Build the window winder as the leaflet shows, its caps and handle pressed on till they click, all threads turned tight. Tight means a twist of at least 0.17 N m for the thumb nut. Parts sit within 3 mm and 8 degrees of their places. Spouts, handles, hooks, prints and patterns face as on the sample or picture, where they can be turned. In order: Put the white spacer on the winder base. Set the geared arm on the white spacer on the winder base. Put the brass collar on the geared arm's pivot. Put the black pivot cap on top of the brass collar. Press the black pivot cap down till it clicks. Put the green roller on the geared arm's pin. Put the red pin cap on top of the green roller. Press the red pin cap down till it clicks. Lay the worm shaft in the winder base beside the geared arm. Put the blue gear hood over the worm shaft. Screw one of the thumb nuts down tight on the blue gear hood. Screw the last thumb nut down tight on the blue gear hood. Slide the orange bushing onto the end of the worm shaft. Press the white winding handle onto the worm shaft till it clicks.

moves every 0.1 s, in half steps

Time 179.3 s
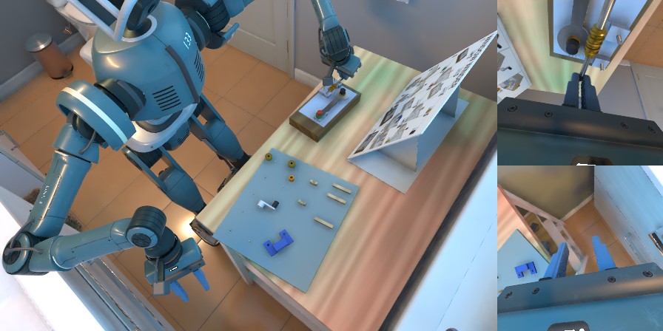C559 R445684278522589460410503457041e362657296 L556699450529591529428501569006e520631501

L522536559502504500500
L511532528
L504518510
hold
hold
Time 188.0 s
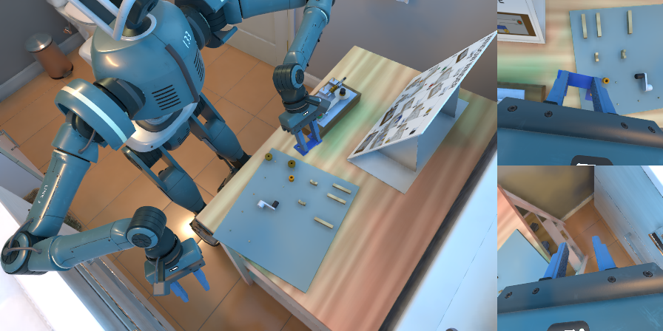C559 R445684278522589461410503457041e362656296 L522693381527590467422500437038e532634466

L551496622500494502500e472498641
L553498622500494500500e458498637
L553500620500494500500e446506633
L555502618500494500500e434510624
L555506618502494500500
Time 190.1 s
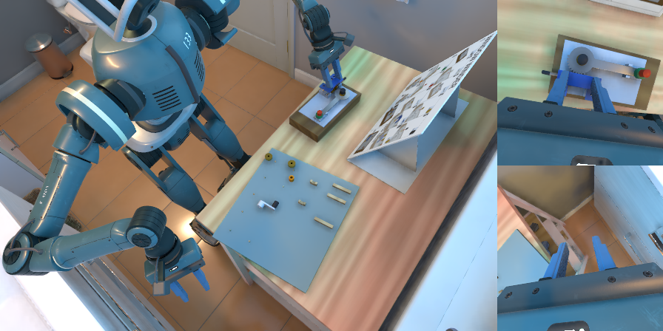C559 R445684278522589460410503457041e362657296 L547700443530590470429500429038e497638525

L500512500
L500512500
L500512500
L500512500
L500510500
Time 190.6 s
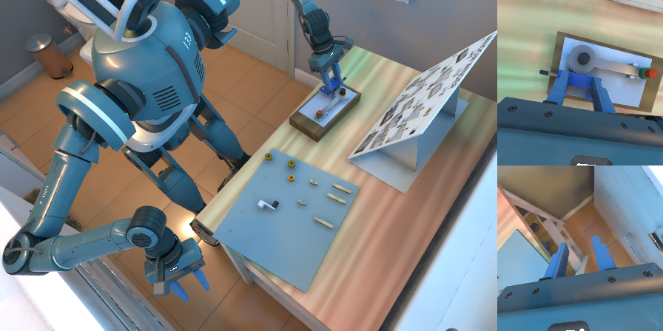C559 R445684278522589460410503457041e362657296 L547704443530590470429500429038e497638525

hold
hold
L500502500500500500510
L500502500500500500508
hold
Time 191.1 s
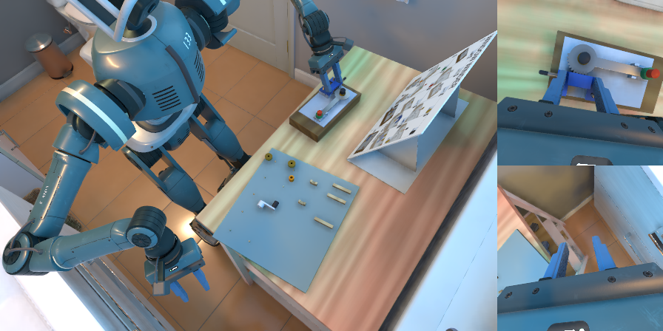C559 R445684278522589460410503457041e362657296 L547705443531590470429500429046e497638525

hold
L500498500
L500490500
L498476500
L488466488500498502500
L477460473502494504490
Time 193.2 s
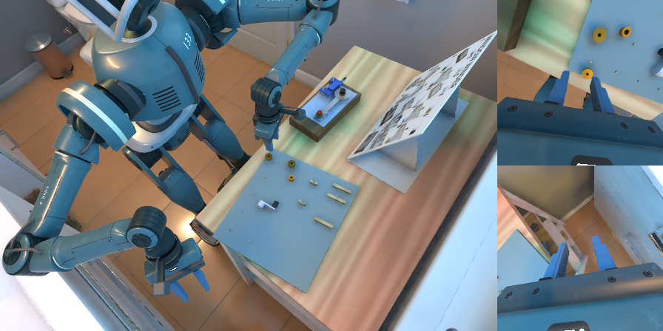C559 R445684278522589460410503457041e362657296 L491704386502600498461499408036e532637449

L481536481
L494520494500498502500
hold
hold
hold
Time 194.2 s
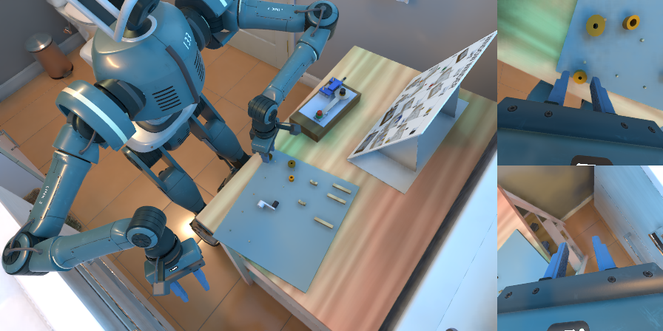C559 R445684278522589460410503457041e362657296 L489714384501600499462500407036e531643445

L500520500
L500512500
hold
hold
L500500500500500500464
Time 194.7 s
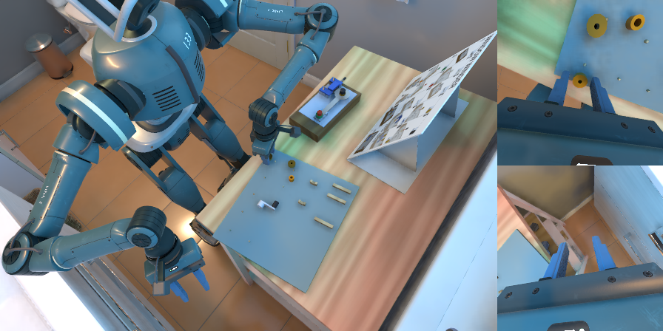C559 R445684278522589460410503457041e362657296 L489716384501600499462500407036e530645444

hold
hold
hold
hold
hold
L500484500
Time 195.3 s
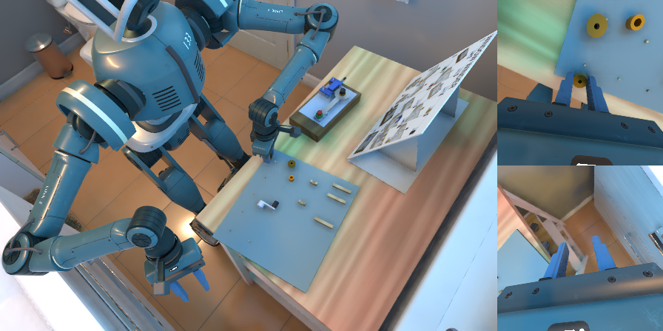C559 R445684278522589460410503457041e362657296 L489716384501600499462500407023e530645444

L502466502500498500500
L512444512500488500500
L523432527500474500500
L543430549500456500500e512458574
L560438570500438500500e505460602
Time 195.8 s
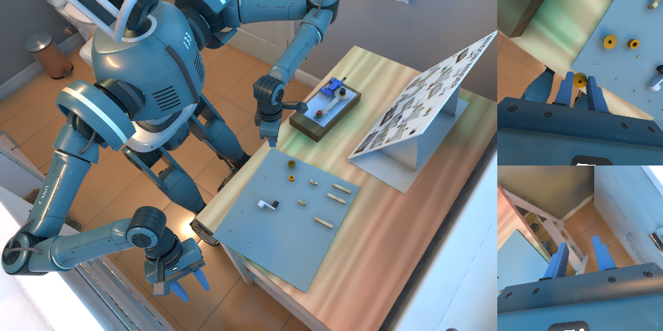C559 R445684278522589460410503457041e362656296 L495701391501600499485499401023e532637454

L574450586500422502500e496472628
L579462594500414502500e484484638
L583474598502410500500e472492633
L585482598502410500500e460496627
L585492598502410500500
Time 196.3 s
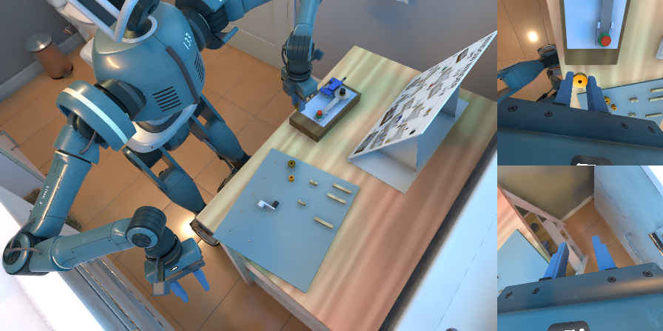C559 R445684278522589461410503457041e362657296 L517693417501600499560499420023e527633488

L583496598500410500500
L579504594502414498500
L574512586502424498500
L560518568500438500500
L546520553500450500500e473500533
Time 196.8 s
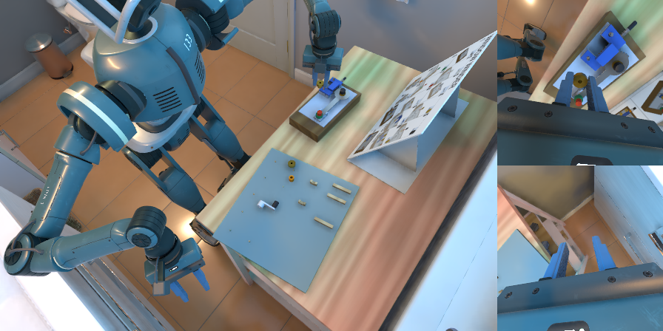C559 R445684278522589460410503457041e362658296 L535695438501600499597499476023e514637510

L531522535502468498500
L517522521502482498500
L506516506
L502504502
hold
hold
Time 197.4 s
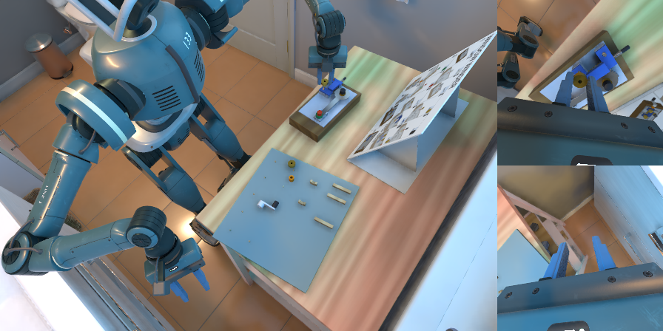C559 R445684278522589460410503457041e362656296 L538699442502600500599498488023e512636513

L500502498
L500508498500500502500
L498512500
L498512500
L500510500
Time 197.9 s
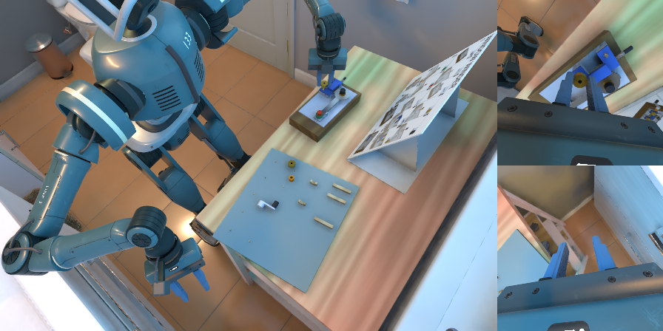C559 R445684278522589460410503457041e362656296 L538701442501600500599499488023e512637512

L500510500
L500510500
hold
hold
hold
hold
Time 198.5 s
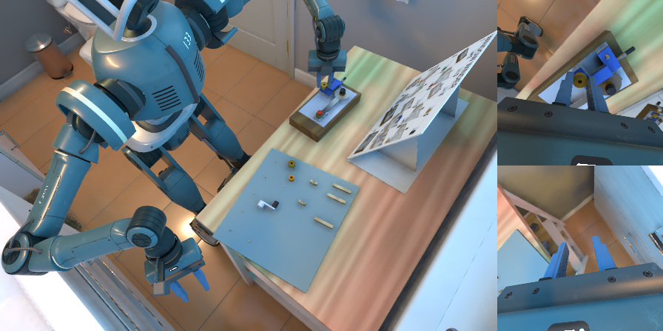C559 R445684278522589460410503457041e362656296 L538702442501600500599499488023e512637512

L500502498500544502500
L500502498500588502500
L500502498500610502500
L500502500500612502500
L500502500500612502500
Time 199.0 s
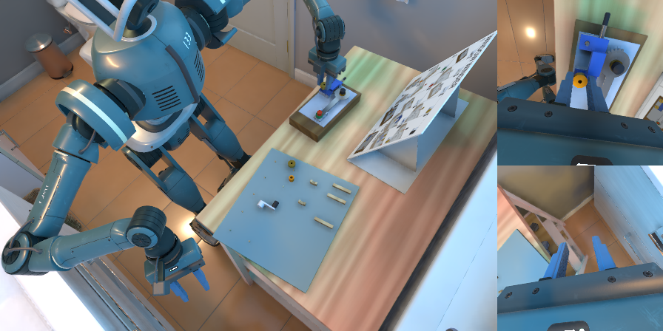C559 R445684278522589460410503457041e362656296 L538702442501600500560499420023e512637512

L500502500500612502500
L500502500500610502500
L500502500500610502500
Re500502500 L500502500500612502500e502494496
L500502500500612502500
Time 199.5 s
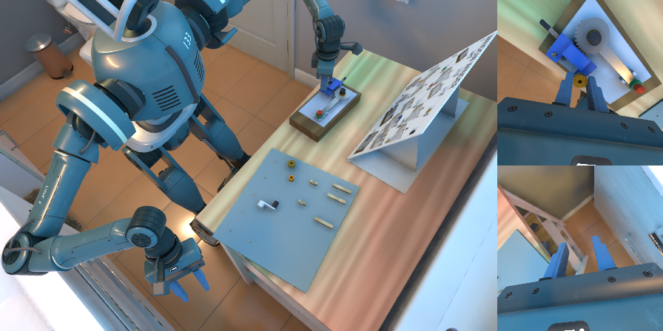C559 R445684278522589460410503457041e362657296 L538702442501600500466500406023e512637512

L500502500500612502500
L500502500502610502500
L500502500502610502500
L500502500500612502500
L500502502500612502500
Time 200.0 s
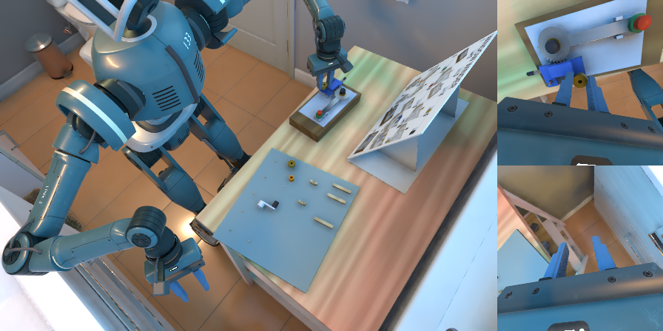C559 R445684278522589460410503457041e362657296 L538702442501600500405501468023e512637512

L500502502500610502500
L500502502500610502500
L502502502500612502500e504494498
L502502502500612502500
L502502500500612502500
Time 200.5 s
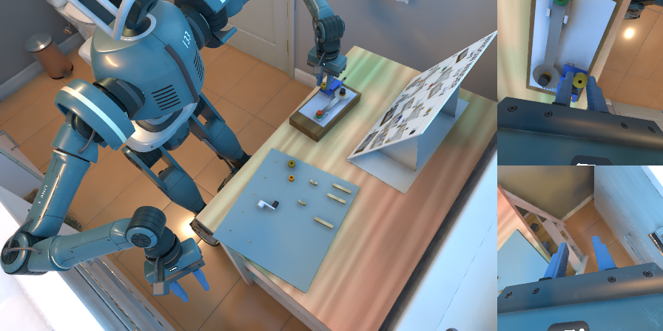C559 R445684278522589460410503457041e362656296 L538702442501600500429501570023e512637512

L502502500500610502500
L502502500500610502500
L502502500500610500500
L502502500500612500500
L502502500500612502500
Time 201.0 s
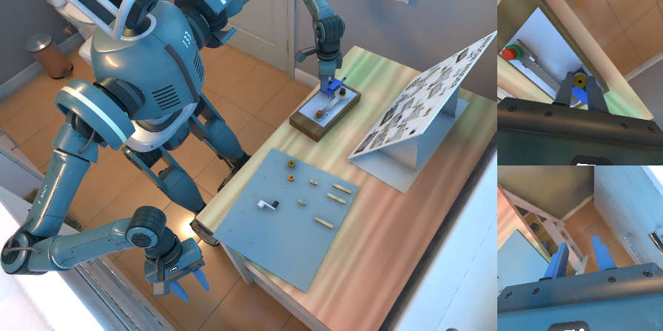C559 R445684278522589460410503457041e362656296 L538702442501600500520500598023e512637512

L502502500500612500500
Re500500498 L502502500500610500500e502494498
L502502500500604500510
L502502500500566500508
L502502500500526500500
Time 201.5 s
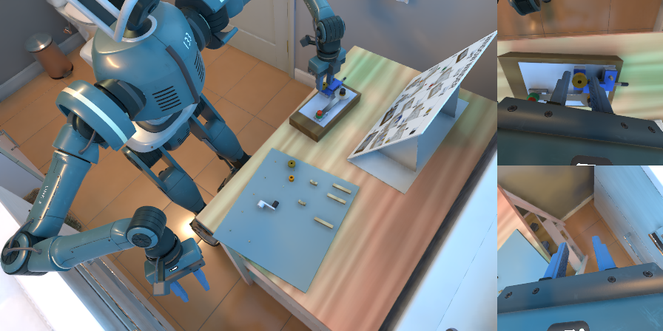C559 R445684278522589460410503457041e362656296 L538703442500600500584500555031e512637512

hold
L500500498500494500500
L500500498500454500500
L500500500500412500500
L500500500500390500500
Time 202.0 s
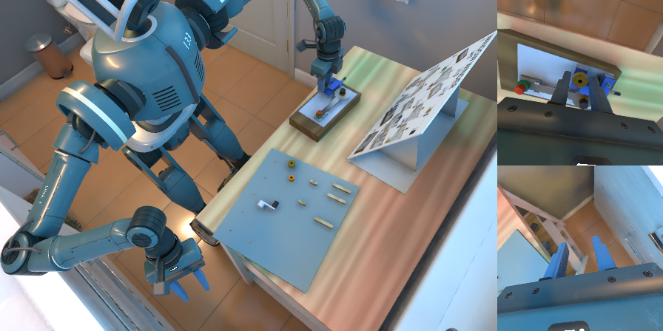C559 R445684278522589460410503457041e362656296 L538703442500600500555500583031e512637512

L500500500500386500500
L500500500502386500500
L500500500502386500500
L500500500500386500500
L500500500500384498500e500496502
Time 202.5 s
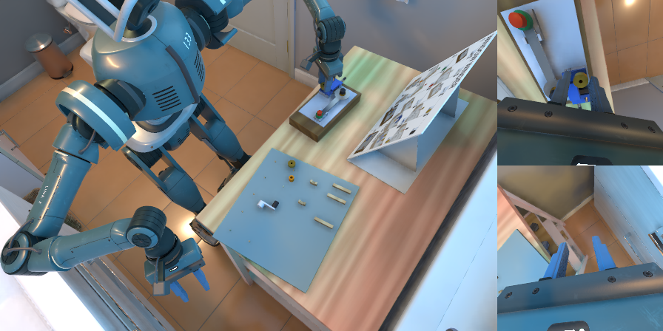C559 R445684278522589460410503457041e362656296 L538703442500600500457500590031e513638512

Re502508502 L500500500500384498500
L500498500500386500500
L500500500500386500500
L500500500500386500500
L500500500500386500500e502496500
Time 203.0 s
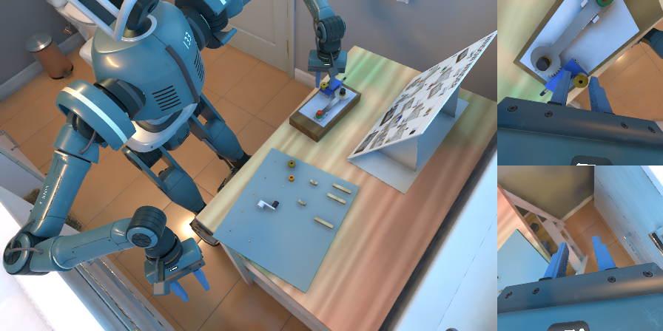C559 R445684278522589460410503457041e362657296 L538703442500600500400500510031e512638512

L500500500500386500500
L500500500502386498500
L498502500502386500500
L500500500500386500500
L500500500500384500500
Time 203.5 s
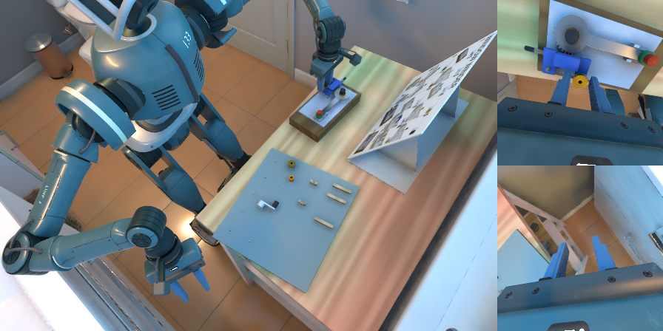C559 R445684278522589460410503457041e362657296 L538703442500600500440500420031e512638512

L500500500500384498500
Re500500498 L500500500502386498500e502494498
L500500500502386500500
L500498500500386500500
L500500500500386500500
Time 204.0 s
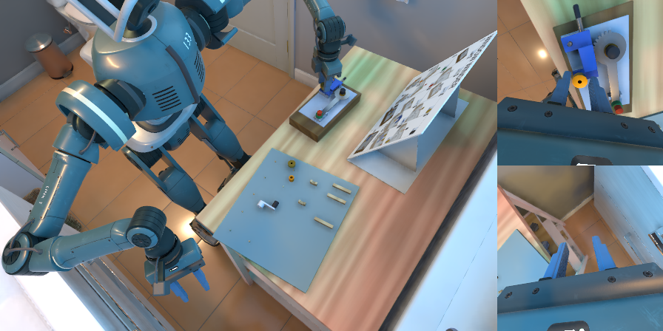C559 R445684278522589460410503457041e362657296 L538703442500600500538500407031e513637512

L500500500500386500500
L500500500500386500500
L500500500502386500500
L500500500502386500500
L500500500500392498500
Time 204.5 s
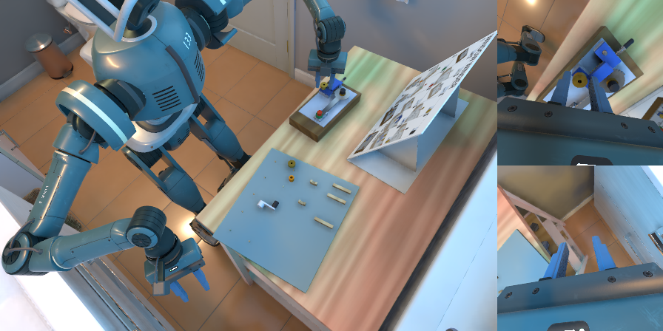C559 R445684278522589460410503457041e362657296 L538703442500600500599500484031e513638512

L500500500500430498500
hold
hold
L500500500500500500469
hold
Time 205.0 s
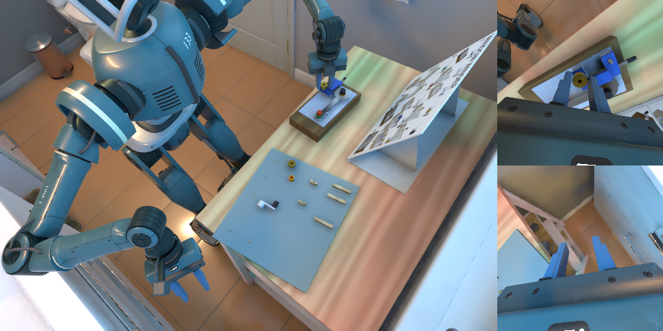C559 R445684278522589460410503457041e362657296 L538703442501600500600499505024e512638512

hold
hold
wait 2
L500500500500546500500e502494498
L500500500500592502500
L502500500500612502500
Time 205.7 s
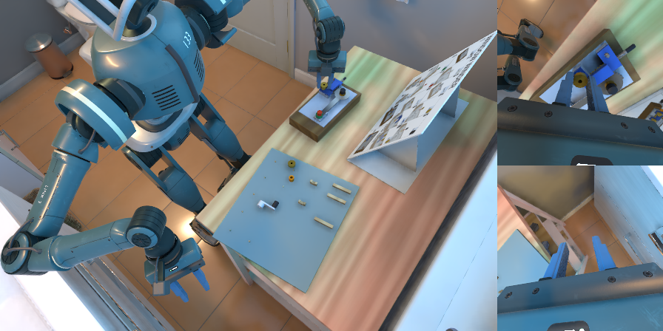C559 R445684278522589460410503457041e362656296 L538703442501600500597499474023e512637512

L502500500500614502500
L502500500500614502500
L502500500500614502500
L502500500500614502500
Re500500498 L502500500500614502500e502494498
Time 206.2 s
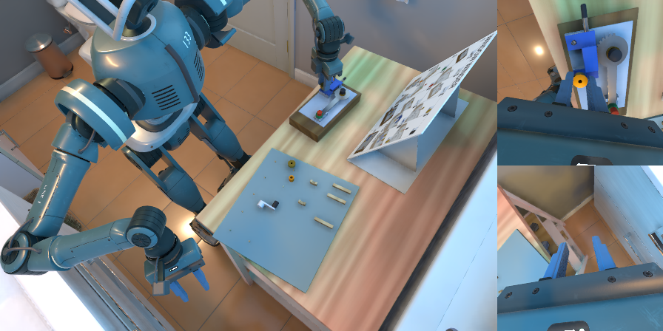C559 R445684278522589460410503457041e362656296 L538703442501600500528500404023e512638512

L502500500500614502500
L502500500500614502500
L502500500500614502500
L502500500500616502500
L502500500500616502500
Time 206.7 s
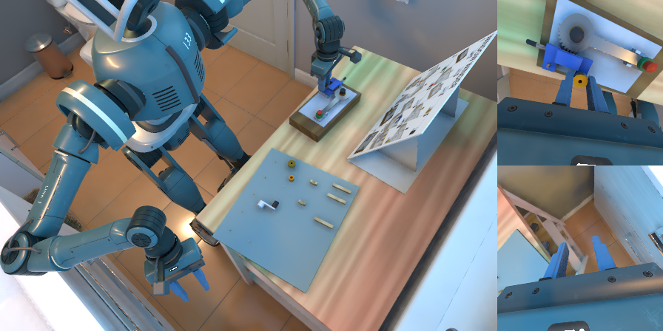C559 R445684278522589460410503457041e362656296 L538703442501600500432500427023e512637512

L502500500500614502500
L502500500500614502500
L502500500500614502500e506496496
Re502506502 L502500500500614502500
L500500500502614502500
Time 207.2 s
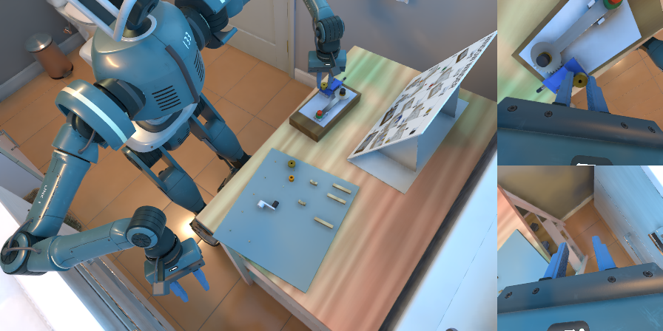C559 R445684278522589460410503457041e362656296 L538703442501600500402501520023e512637512

L500500500502614502500
L500500500502614502500
L500500500502614502500
L500500500502616502500
L500500500502616502500
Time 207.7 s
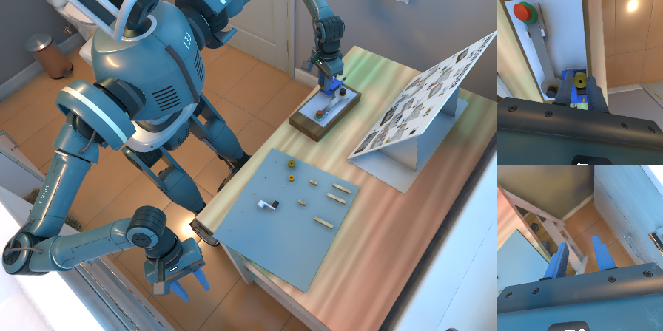C559 R445684278522589460410503457041e362657296 L538703442501600499467501594023e512638512

Re500502500 L500500500502614502500e504494496
L500500500502614502500
L500500500502614500500
L500500500502614500500
L500500500502608500510
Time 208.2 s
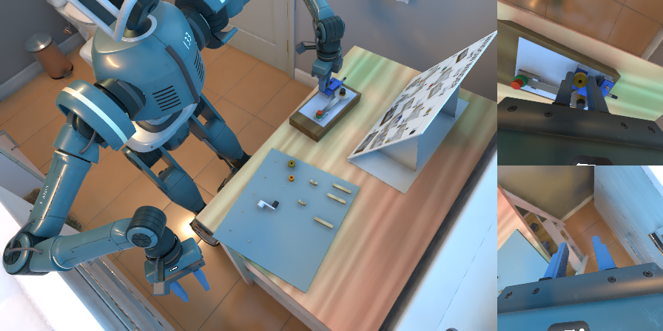C559 R445684278522589460410503457041e362657296 L538703442501600499563500577023e512637512

L500500500502570500508
hold
L500500500500504500500
L500500500500492500500
L500500500500454500500
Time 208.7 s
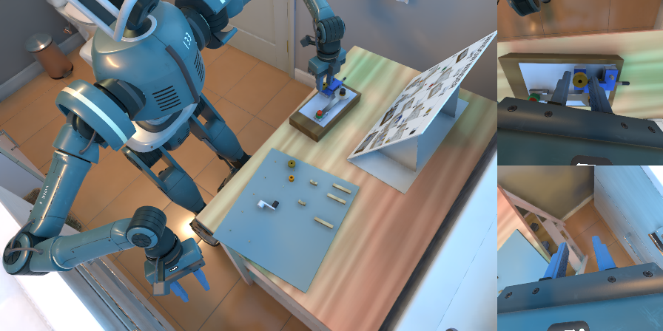C559 R445684278522589460410503457041e362657296 L538703442501600500583500556031e512637512

L500500500500412500500
L500500500500390500500
L500500502500386500500e502496500
L500500500500386500500
L500500500500386500500
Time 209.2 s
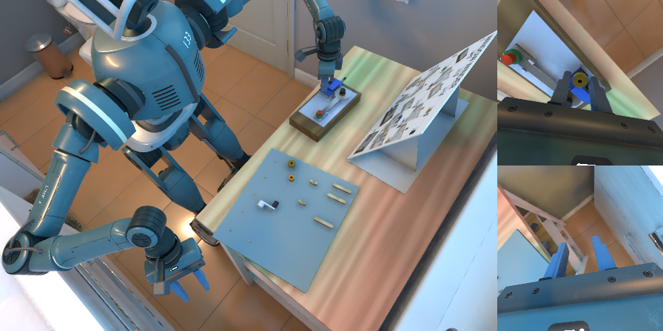C559 R445684278522589460410503457041e362656296 L538703442500600500507500600031e512637512

L500502500502386500500
L500500500502386500500
L500500500500386498500
L500500500500386498500
Re500500498 L500500500500386500500e500494500
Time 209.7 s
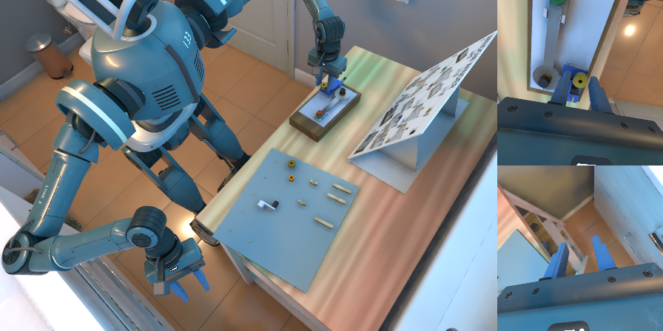C559 R445684278522589460410503457041e362656296 L538703442501600500418500558031e512638512

L500500500500384500500
L500498500500384498500
L498500500500386500500
L500500500500386500500
L502500500500386500500
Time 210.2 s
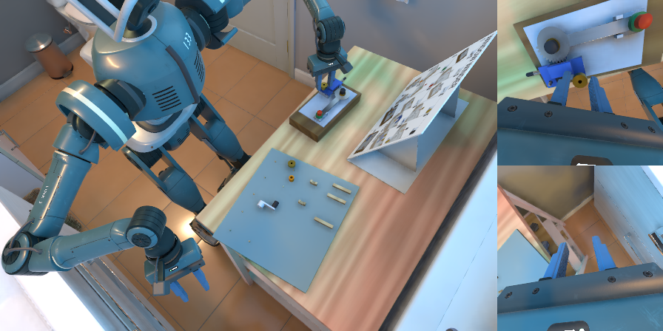C559 R445684278522589460410503457041e362656296 L538703442500600500409500460031e512637512

L500500500502386500500
L500500500502386500500
L500500500500386498500
L500500500500386498500e502496500
L500500500500386500500
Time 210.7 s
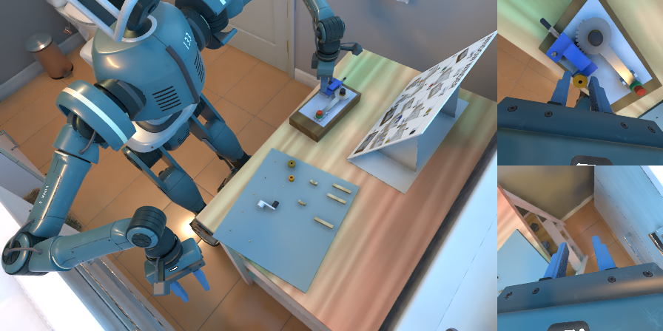C559 R445684278522589460410503457041e362656296 L538703442501600500487500401031e512638512

L500500500500386500500
L500502500500384500500
L500500500502386500500
L500500500502386500500
L500500500500386500500
